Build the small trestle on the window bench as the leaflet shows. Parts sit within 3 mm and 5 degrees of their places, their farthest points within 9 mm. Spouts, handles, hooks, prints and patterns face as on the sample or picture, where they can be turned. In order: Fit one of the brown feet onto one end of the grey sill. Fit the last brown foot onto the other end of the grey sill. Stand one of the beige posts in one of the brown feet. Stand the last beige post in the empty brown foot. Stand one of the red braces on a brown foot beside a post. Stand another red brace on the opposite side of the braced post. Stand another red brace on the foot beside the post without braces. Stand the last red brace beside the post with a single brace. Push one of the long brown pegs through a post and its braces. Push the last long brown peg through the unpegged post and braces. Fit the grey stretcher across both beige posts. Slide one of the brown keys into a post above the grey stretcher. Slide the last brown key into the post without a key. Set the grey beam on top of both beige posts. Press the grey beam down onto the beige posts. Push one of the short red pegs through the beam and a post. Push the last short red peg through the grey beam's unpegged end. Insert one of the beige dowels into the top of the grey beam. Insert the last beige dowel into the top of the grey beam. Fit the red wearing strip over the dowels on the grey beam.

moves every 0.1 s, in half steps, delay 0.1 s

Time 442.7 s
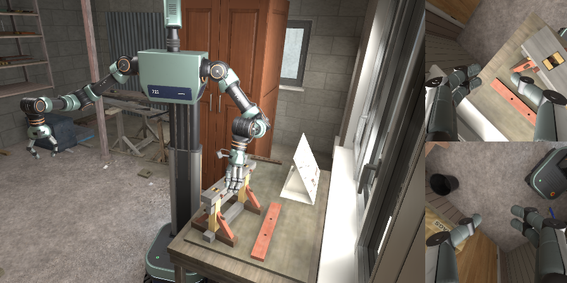C523 R310646536500600500587500549045t500469646i512530647m488530647e329601613 L520644473482594472476524594045t500532645i512469646m488470646e559613561

hold
L500500514502494500500
L497500530506486501500
L497502546510478500500
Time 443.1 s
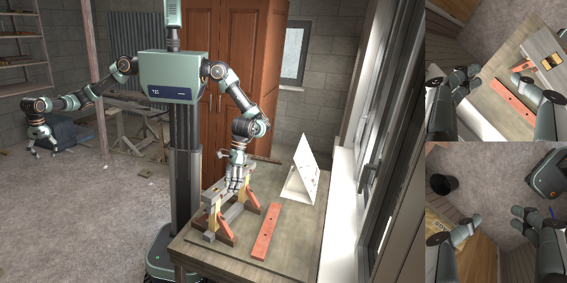C523 R310646536500600500587500549045t500469646i512530647m488530647e329601613 L520644476483595473472522593045t500532645i512469646m488470646e560612562

L496504556514472500500
L495504562514468500500
L494504564514468500500
L494504564516468502500
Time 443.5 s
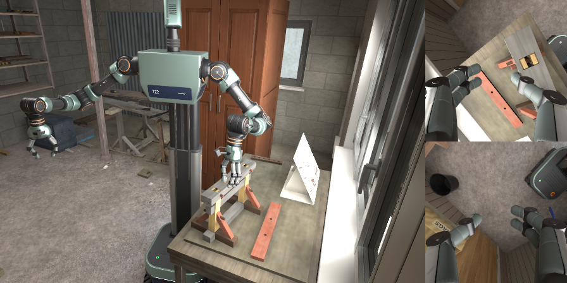C523 R310646536500600500587500549045t500469646i512530647m488530647e329601613 L519646488489597479451513586045t500532645i512469646m488470646e562612568

L494504564516468502500
L496506564516466500500
L497506562516468500500
L495504560516470500500
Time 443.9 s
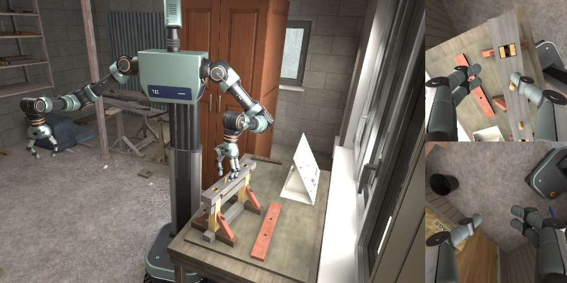C523 R310646536500600500587500549045t500469646i512530647m488530647e329601612 L518647502492599488432503573045t500532645i512469646m488470646e565611573

L495504558514470500500
L497504548510476502500
L499502534508484501500
L499500518504492501500
